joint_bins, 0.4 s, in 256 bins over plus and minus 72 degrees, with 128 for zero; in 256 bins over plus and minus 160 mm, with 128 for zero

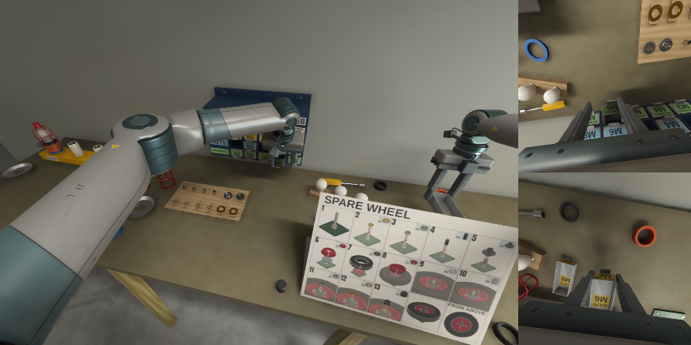R joints 104 66 -119 68 -76 85 15, 567 -651 103, -13 4 -99, -28 -96 0, 51. L joints 91 -3 -94 65 75 -73 54, 747 -146 138, 34 -10 -93, 28 96 0, 60. Torso joints 735. Base. Head -5 40. Camera 140 -11 620, 76 -6 -65, -8 -100 0

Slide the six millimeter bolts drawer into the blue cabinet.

133 118 129 149 125 131 116 80 128 130 123 133 116 139 137 119 128 128 128 128 128 128
